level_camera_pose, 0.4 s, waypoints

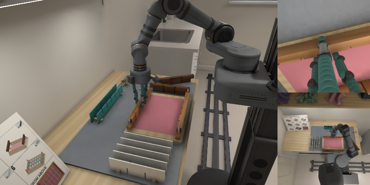R -6 602 920, 0 100 0, -21 0 98, 33. Base. Camera 671, -2 50 86, 100 3 0
R498650480500600500479500598033 B500500500

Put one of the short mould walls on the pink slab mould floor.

R498650480500600500480500598048
